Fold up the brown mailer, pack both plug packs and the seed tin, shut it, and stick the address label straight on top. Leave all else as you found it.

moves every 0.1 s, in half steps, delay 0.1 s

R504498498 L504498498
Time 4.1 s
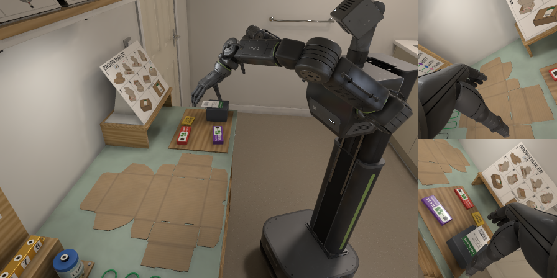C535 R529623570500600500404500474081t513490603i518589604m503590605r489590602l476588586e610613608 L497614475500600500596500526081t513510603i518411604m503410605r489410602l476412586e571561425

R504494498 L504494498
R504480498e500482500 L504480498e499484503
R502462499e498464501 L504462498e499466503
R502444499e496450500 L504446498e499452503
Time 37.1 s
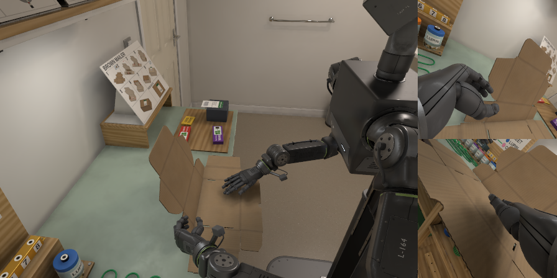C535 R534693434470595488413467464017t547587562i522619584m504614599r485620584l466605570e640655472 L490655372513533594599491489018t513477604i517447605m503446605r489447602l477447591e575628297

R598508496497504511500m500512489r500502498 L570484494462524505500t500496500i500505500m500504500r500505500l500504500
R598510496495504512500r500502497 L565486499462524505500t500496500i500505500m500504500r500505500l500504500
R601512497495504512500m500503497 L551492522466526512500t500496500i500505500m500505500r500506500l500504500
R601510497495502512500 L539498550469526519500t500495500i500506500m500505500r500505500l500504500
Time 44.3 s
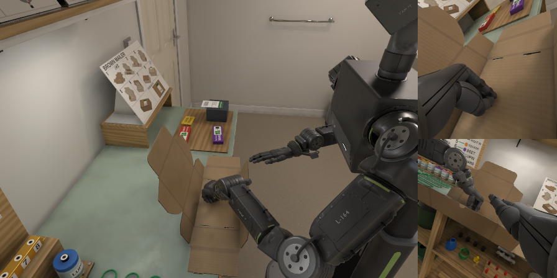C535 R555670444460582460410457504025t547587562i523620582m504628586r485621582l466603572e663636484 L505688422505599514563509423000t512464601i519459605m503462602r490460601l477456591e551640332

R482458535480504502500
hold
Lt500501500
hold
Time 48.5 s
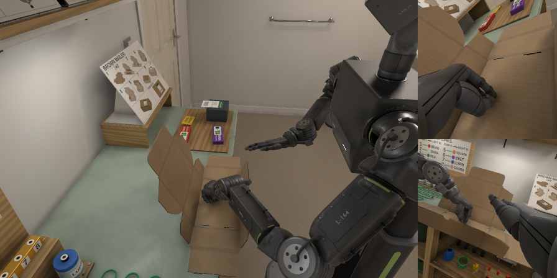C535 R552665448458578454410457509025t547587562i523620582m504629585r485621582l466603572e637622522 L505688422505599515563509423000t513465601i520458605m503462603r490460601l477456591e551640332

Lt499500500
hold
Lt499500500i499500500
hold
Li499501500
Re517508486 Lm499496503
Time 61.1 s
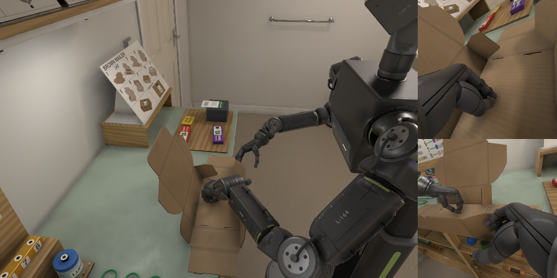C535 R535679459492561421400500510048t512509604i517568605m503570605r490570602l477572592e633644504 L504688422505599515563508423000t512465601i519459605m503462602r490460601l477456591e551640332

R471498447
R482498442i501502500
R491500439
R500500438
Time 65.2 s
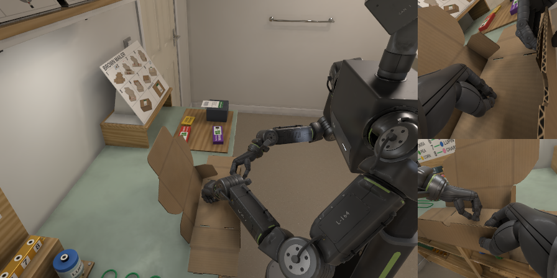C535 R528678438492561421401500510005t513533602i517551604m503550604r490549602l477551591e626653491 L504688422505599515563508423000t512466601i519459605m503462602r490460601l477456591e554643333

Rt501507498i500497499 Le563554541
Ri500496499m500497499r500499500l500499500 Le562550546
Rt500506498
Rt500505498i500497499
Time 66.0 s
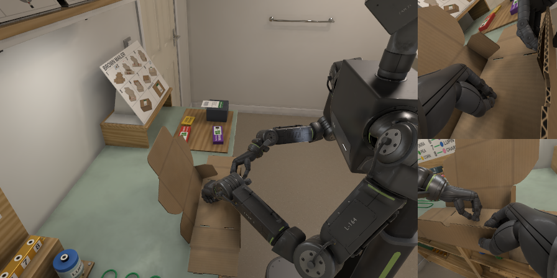C535 R528678438492561421401500510007t512531604i518551605m503549605r490548602l477549591e626653491 L505688422505599514563508423000t512466601i519459605m503462602r490460601l477456591e564651341

Rt500502500m500499500r500498500l500498500
Rt500501500r500499500l500499500
R500500500t500501500m500499500r500501500l500501500
R500500504t500500499i500501500m500501500l500502500
R500500513t500499500i500502500m500502500r500502500l500503500
R502500524t500498500i500503500m500503500r500503500l500503500
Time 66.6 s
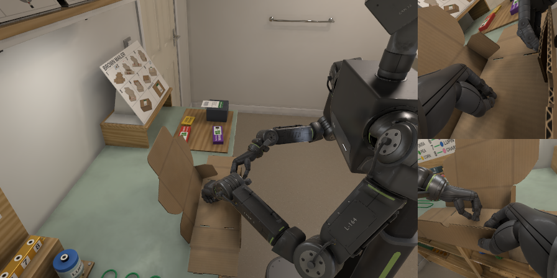C535 R528678439492561421401500510008t512530604i518551605m503549605r490548602l477549591e627653491 L505688422505599515563508423000t512466601i519459605m503462602r490460601l477456591e564651341

R504500541t500498500i500503500m500503500r500504500l500503500
R506500556t500493500i500507500m500507500r500510500l499510500
R507500571t500488499i500512500m500511500r500510500l500512500e510472547
R509490575504498498500t500487499r500509500l500512500
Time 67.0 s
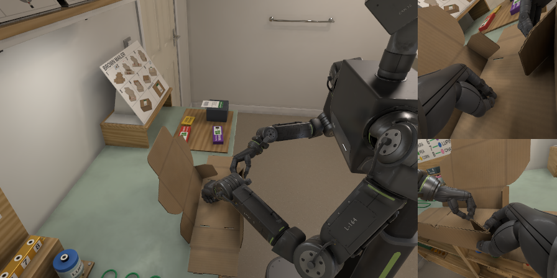C535 R529678446492561421401500510022t512523605i518558605m503556605r490555602l477556592e628649499 L505688422505599515563508423000t512466601i519459605m503462602r490460601l477456591e564651341

R513460566511496496500t500492499i500504500m500506500r500507500
R518426549520492491500t500498500i500499500
R521406539526490488500t500501501
R519410531526490488500t500502501
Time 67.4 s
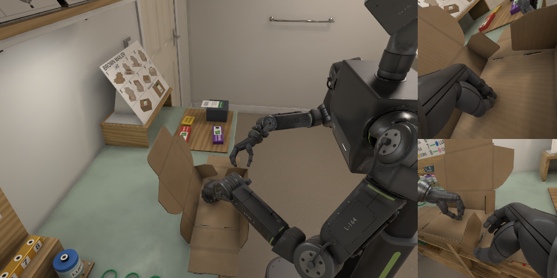C535 R532671458496567426400502507038t512513604i518564605m503563605r490564602l477566592e628641509 L505688422505599515563508423000t512466601i519459605m503462602r490460601l477456591e564651341

R512440518 Lt499498500
hold
R501492502
hold
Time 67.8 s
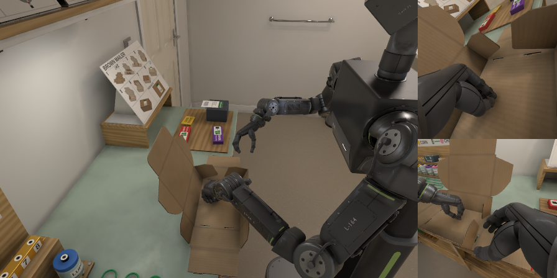C535 R534661462501574433400506504036t512515605i518564605m503564605r490564602l477566592e627637514 L505688422505599515563508423000t512466602i519459605m503462602r490460601l477456591e564651341

hold
Rt500504500i500496500m500496500r500496500l500496500 L504482475t499500500i500501500r500497502l499499501
R499500494502498499500t500505500i500495500m500495500r500495500l500495500 L505446454t499508501i501493502m498488504r499489503l498491502
R493496474509488504500t500505500i500495500r500495500l500495500 L501412440t499521501i501481502m499478503r499478501l498482502e496482452
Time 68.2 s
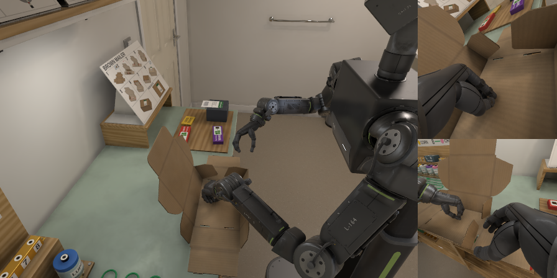C535 R534661462502574433400506504035t512516605i518563605m503563605r490563602l477565592e627637514 L505688421505599514563508423000t512465602i519459605m503460604r490459602l477456592e564651340

R485494451517478511500t500505500i500495500m500495500r500495500l500495500 L502396437t500526501i501474501m500472501r500475500l499479500
R480494438524470514500t500505500i500495500m500495500r500495500l500495500 L505402434503498496500i499479499m501481499r501484499l501481498
R478496435527468515500t500505500i500495500m500495500r500495500l500495500 L503414430505494493500i498487498m501490499r501491499
R477496433527466515500t500505500i500495500m500495500r500495500l500495500 L501438427513488486500t501503500i498494498m501497499r500496499
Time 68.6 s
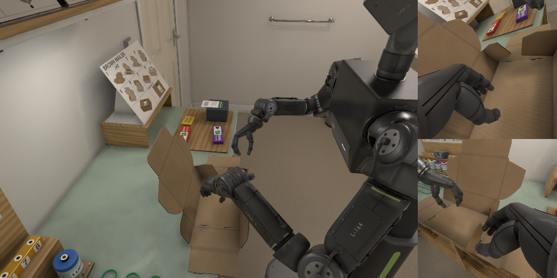C535 R531661456505579439400501494022t513522605i518556605m503556605r490557602l477558592e620639514 L505672411506599515563508423042t511489603i519437607m502433606r489434603l475434593e563648331

R477496433527466515500t500505500i500495500m500495500r500495500l500495500 L501460427519482481500t501500501l501498500
R477494433527466517500t500505500i500494500m500495500r500495500l500495500 L500478425523478476500i500499499
R479494432526466518500t500505500i500494500m500495500r500495500l500495500 L499484423525476475500r500499500
R480496434525466516500t500505500i500494500m500495500r500495500l500495500 L501488422525474475500
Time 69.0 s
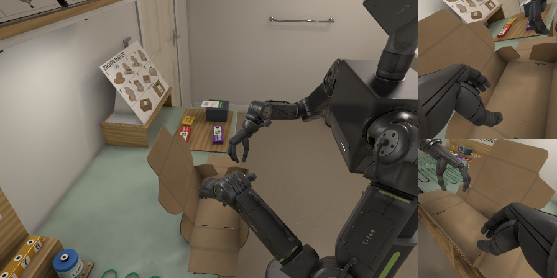C535 R526661443508590457405494470008t513528605i518549606m503549605r490550602l477551592e604643509 L505663397515595527573508432049t512492604i518431605m503430605r489430602l477428592e568644319

R478496435525466516500t500505500i500494500m500495500r500495500l500495500 L501490422522476474500
R478496435527464515500t500506500m500495500r500495500l500495500 L501492422522476474500
R476500436527466515500t500504499i500497499m500499500r500496500e418492474 L501492422525476475500
R470512441524470514500t501514494i499491496m500496498e422490474 L502492424525474475500
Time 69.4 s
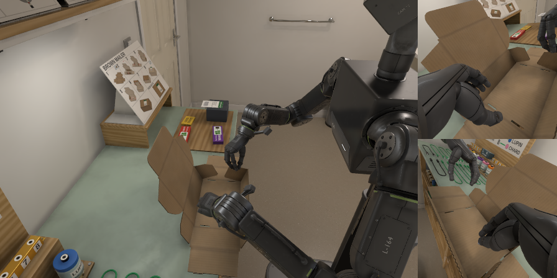C535 R522660432507596473414492449000t513534605i518544606m503543605r489544602l477545592e590644503 L505661384524587544583505445049t512492604i518431605m503430605r489430602l477428592e575642311

R461528450518476513500t503525488i499485494m501493497 L499494428525474475500
R447554465511484508500t502518493i499489496m501495498 L492504447524474482500
R438578479t502506498i501494498m500498500 L483514468527474492500
R447598490t502501499i502496499m499500500 L477522483528474496500
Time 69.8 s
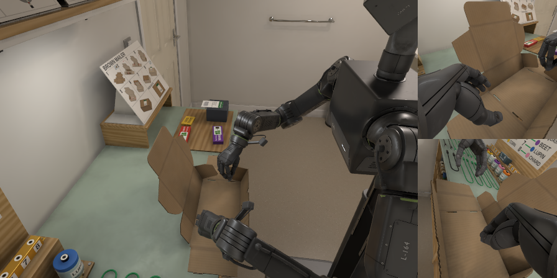C535 R516665424504599484422493438000t511538603i515544606m504542605r490542602l477544592e581644498 L505660374527576559590501457049t512492604i518431605m503430605r489430602l477428592e581641307

R460604497t501500499i501498499 L475526488529472498500
R479592500t501502499 L476526490529472498500
R490572503t501504499m500499500 L476526490530472500500
R497554504t501504499 L476526490529472498500
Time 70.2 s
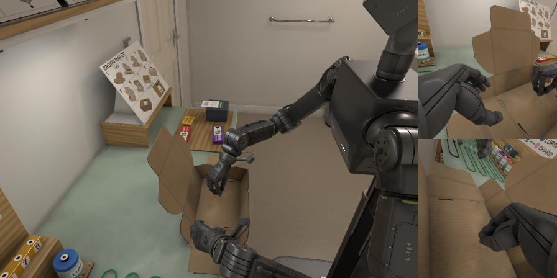C535 R507684422504599485423493436000t511535604i518541605m503542605r490542602l477544592e580647492 L499664371516562577597506475049t512492604i518431605m503430605r489430602l477428592e587647312

R499540503 L476528490529472498500
R501524502t501503499 L476528490529472498500
Rt501509497i499497499m501500500 L476530490529472498500
Rt503521490i498490495m501496498 L475532491529470498500
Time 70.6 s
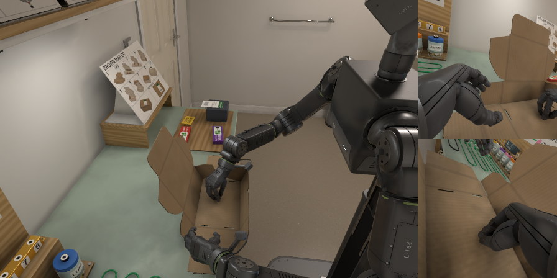C535 R507688422502599485423492437000t512535604i518541605m503541604r490542602l477544592e581647491 L495668369504549587599508491049t512492604i518431605m503430605r489430602l477428592e590651318

Rt505532482i498484492m501493497 L470532491527470499500
R504522503m500493497 L451528497521474500500
Ri498484492 L427524504514476504500
L409522509507478505500
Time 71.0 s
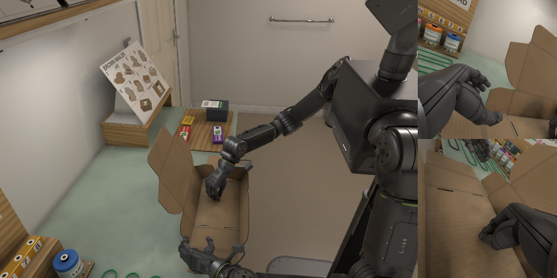C535 R506688422502599485423492437000t510540602i517540605m503540603r490541601l477544592e581648491 L488673368487533594599508511049t512492604i518431605m503430605r489430602l477428592e588656329

Ri499484491 L403522510506478506500
Rt506523487i499486493m502495499 L405520513504478507500
Rt506524486 L412518523506480506500
Rt506525484i498484492m502495498 L438514550504496500500e437486539
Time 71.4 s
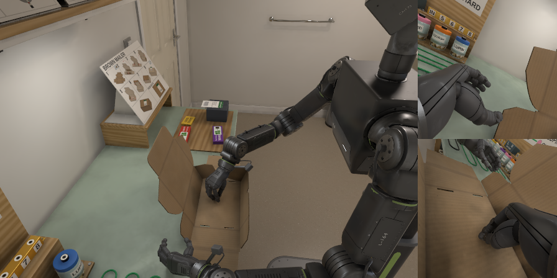C535 R506688422502599485423492437000t511542602i517540605m502539603r490540601l477544592e581648491 L472677369475528593597510522049t512492604i518431605m503430605r489430602l477428592e578656337

Rm501494498 L470508574504512495500e451486518
Rt505525485 L508504560503520494500
Rt503519489i498488494m500496499 L536502533503520494500
Rt503519490 L554500511503518494500
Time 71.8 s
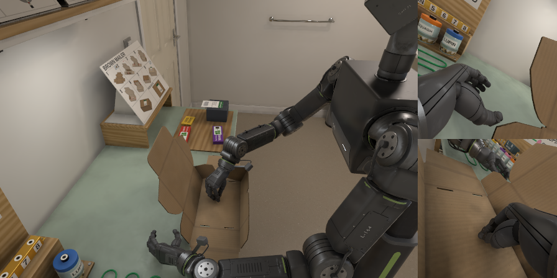C535 R506688422502599485423492437000t512542602i518540605m504540603r490540601l477544592e581648491 L466679379480525595598508519049t512491604i518431605m503430605r489430602l477428592e570655341

Rt502515492i498490496m500497500 L559500509502516495500t501500500
Rt502514492i499491496m500497500 L558500514
Rt501505496i501496498m499500501 L556500524502506499500
Rt499497499i501501500m499502502 L550500534t500500501
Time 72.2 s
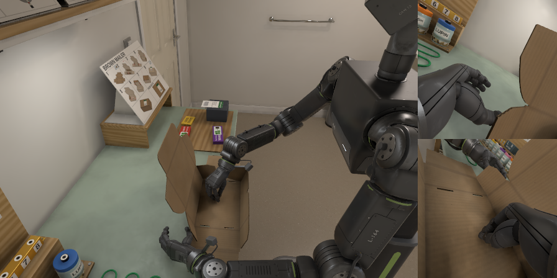C535 R506688422502599485423492437000t512542602i518540605m504540603r490540601l477544592e581648491 L475679381488524596599505511048t513491604i518431605m503430605r489430602l477428592e576656338

Ri500502501m499503503 L541500546
Rt499498500 L528500555
L517500561t500503500
Rt499499500i501502501m499503503 L505498563
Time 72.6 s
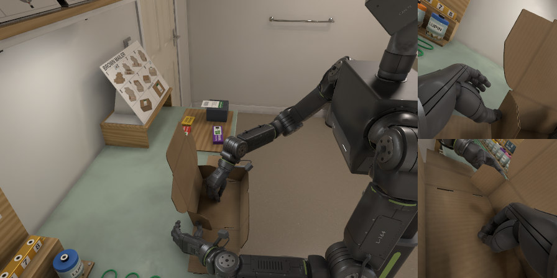C535 R506688422502599485423492437000t511539601i519540605m503540603r490540601l477544592e581648491 L483679388489524597599505510046t513489605i518431605m503430605r489430602l477428592e583658340

L500498562t500503500e491500516
Rt498498500 L496498543e490498508
Ri501503501 Lt501502500
L499500507
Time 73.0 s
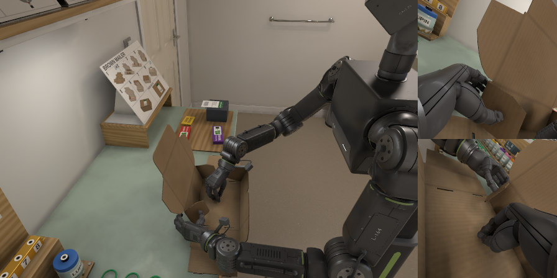C535 R506688422502599485423492437000t511539601i520540605m503539602r490539601l477544592e581648491 L483679398489523597599505510049t512492605i518431605m503430605r489430602l477428592e582658343

Rm499504504
Rt499498500 Lt500500499
Rm498504504 Lt500499500i500503500m500503500r500503500l500502500
Ri501503501 L505500504t500493500i500508500m500509500r500508500l500508500
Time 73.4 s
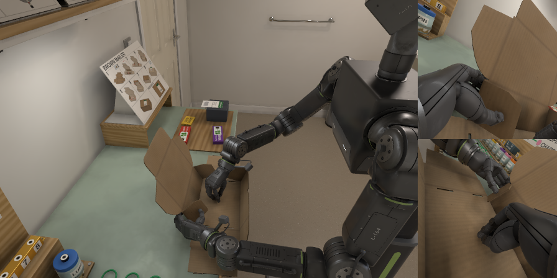C535 R506688422502599485423492437000t511538601i520540605m503539603r490539601l477544592e581648491 L483679398489523597599505510050t513493604i518431605m503430605r489430602l477428592e582658343

Rt499498500m498505504 L509500509t500487500i500512500m500512500r500512500l500511500
L511502512i500499500m500512500r500512500l500511500
Ri502503501 L514500513t500489500i500496500r500511500l500511500
L514500513t500504500m500506500r500505500l500504500
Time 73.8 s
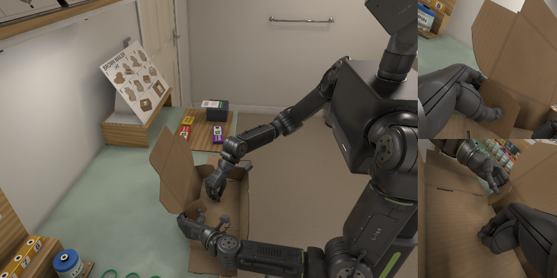C535 R506688422502599485423492437000t511538600i520540605m502539602r490539601l477544592e581648491 L485679400489523597599505510031t513483605i518436606m503443606r489443602l477440592e584659343

L514498513t500499499i500507499m501501499l500502500e507500492
Rt499498500 L514500513t501490498i500512499m501504498e506500490
Ri501503501 L514500513t502479494i499514497m501505497
L515500515t502480494i499510498m500507497
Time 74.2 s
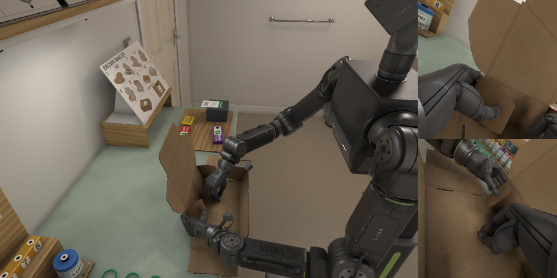C535 R506688422502599485423492437000t512538600i521540605m503539602r490539601l477544592e581648491 L487679401489523597599505510023t513478604i518440605m504444605r489446602l477444592e585659342

L512500514t501485496i500511498m500510497r500501500l500502500e505500493
Lt500494499m500510497r500503500l500504500
L506500506i500508498m500510497r500505500l500505500
Rm498506504 Lt500496499i499508498m500511497r500505500l500505500
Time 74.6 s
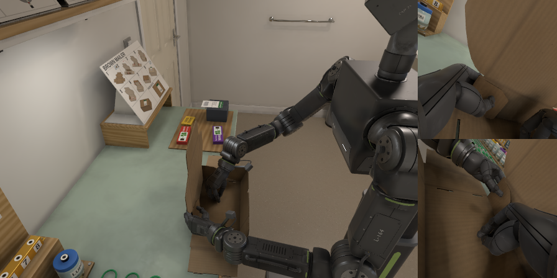C535 R506688422502599485423492437000t512538600i521540605m502539602r490539601l477544592e581648491 L488679403489523597599505510004t514465600i518448604m503449604r489447602l477446592e586659341

Lt500493498i499508498m501511497r500504499l500502499
Lt501492497i500507498m501511496r501504498l500503499
Lt501491497
Rt500498500 Lt501493498i500505498m500508497l501502500
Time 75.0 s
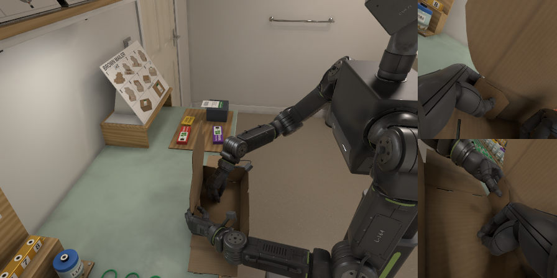C535 R506688422502599485423492437000t512537600i521540605m502539602r490539601l477544592e581648491 L488679403489523597599506510003t513467602i517451604m503451605r490450602l477448592e586659341

Lt501495499i500503499m500505498r500502499l501501500
Ri500503501 L503502505t500498500i500501500m500502500r500501500
L503502501t500501500i500499500m501500500r500499500l499500500
L501502493i500499500m501499500r500499500l499499500
Ri501502501 L499500482t500502500i500498500m500499499r500498500l500498500
L496500463t500502500i500498500m500498499r500498500l500498500
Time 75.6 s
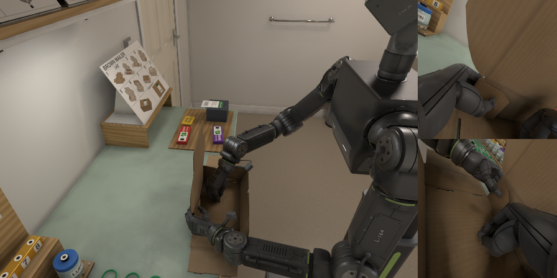C535 R506688422502599485423492437000t512537600i520541605m502539603r490540601l477544592e581648491 L489679402489523597599505510007t513469602i518449604m504449606r490448603l476447592e586659340

Rt499499501 L495500448t500507500i500494500m500493499r500493500l501496499
Rm498505504 L492500431t500517501i500486500m500487499r500489500l500490500
Ri500501501 L498500421t500524501i500480500m500482499r500485500l499486500
Rt499500500i500501500 L525502420t500516501i500484500m500488500l500487500
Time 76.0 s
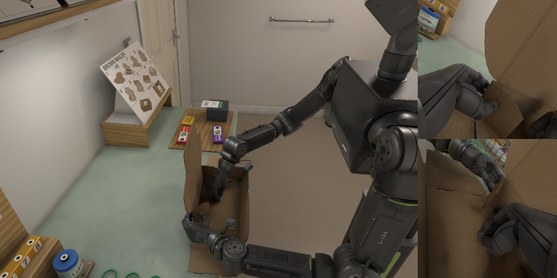C535 R506688422502599485423492437000t512537600i520541605m502539603r490539601l477544592e581648491 L488679392489523597599505510029t513480603i518438605m503439604r490439603l477439592e587658336

L558502423t500507501i500495501m500494501
Ri500501500 L582502428t500500501i500502501m500500501
L588500431
L586498444493504499500i500502500
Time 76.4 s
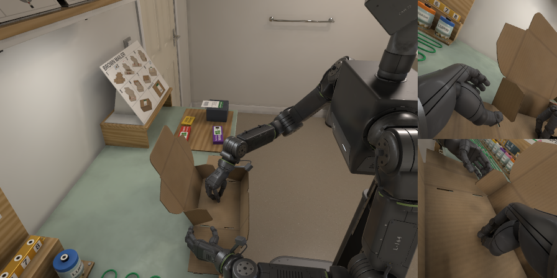C535 R506688422502599485423492437000t511536600i520540605m502539602r490539600l477544592e581648491 L498679378489524596599505510050t513492604i518429605m503430605r490431603l477429592e599656328

L580496454483508498500e564468438
L573496467473514497500
L568494474469516497500
L566492480464518497500
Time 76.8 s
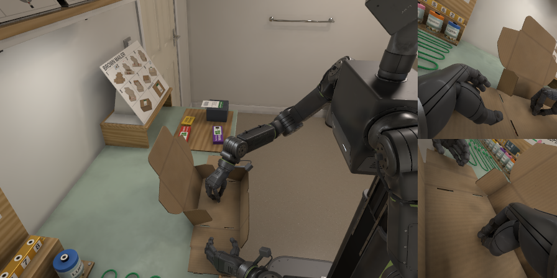C535 R506688422502599485423492437000t511536600i520540605m502539602r490539601l477544592e580648491 L510679371492533594600505506048t513491605i518430605m503431605r490431603l477429592e608652320

L566492482463518495500
L564492483463518495500
L567494484466518496500
L580494488476512497500
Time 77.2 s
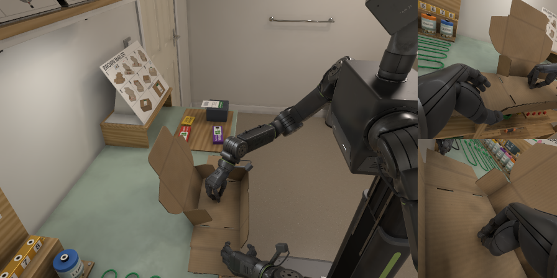C535 R506688422502599485423492437000t511536600i520540605m502539602r490539601l477544592e581648491 L524679366504555583600501494048t513491605i518430605m503431605r490431603l477429592e614639303

L592496498
L581498531
L554500562
L509500563
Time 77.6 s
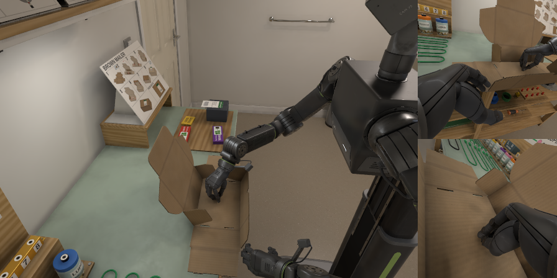C535 R506688422501599485423492437000t511536600i520540605m502539603r490539601l477544592e581648491 L538678367508562578600500490048t513491605i518430605m503431605r490431603l477429592e624633302

L469498544
L448498526
L440500519
L443500524m500499500
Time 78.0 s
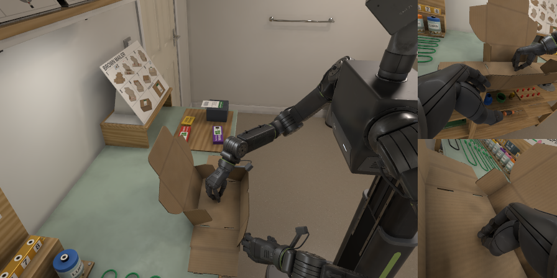C535 R506688422501599485423492437000t511536600i520540605m502539603r490539601l477544592e581648491 L534678375508561579600500490048t513491605i518430605m503431605r490431603l477429592e618640306

L448500533
Ri500501500 L457498546
L470498553
L482498560
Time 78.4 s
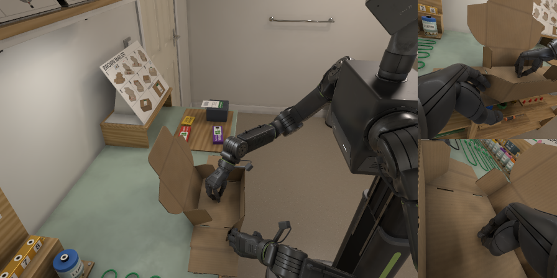C535 R506688422501599485423492437000t511536600i520540605m502539602r490539601l477544592e581648491 L525678381508561579600500490048t513491605i517431605m503430605r490431603l477429592e610646311

L496498564
L508500564
L516500558i501498500
L513500541
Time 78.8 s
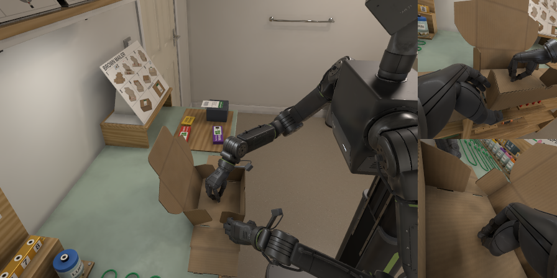C535 R506688422502599485423492437000t511536600i519540605m502539602r490539601l477544592e581648491 L524678391508561579600500490048t513491605i517431605m503430605r490431603l477429592e610651320

hold
L502500508
hold
Li500501500
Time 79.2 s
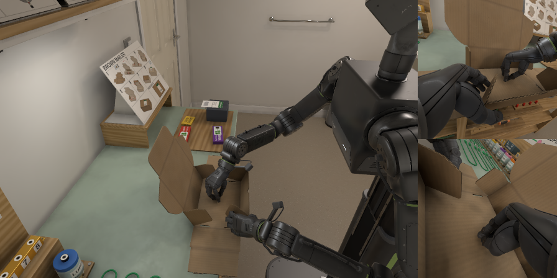C535 R506688422502599485423492437000t511536600i519540605m502539602r490539601l477544592e581648491 L526678395508561579600500490049t513491605i518429605m503430605r490431603l477429592e611652322

L500500504t500498500i499500500m500503500r500503500l500502500
Rt500499500 L498500508t500492500m500508500r500508500l500508500
L496500514t500488500m500512500r500512500l500511500
L494500519t500489500m500512500r500513499l500511500
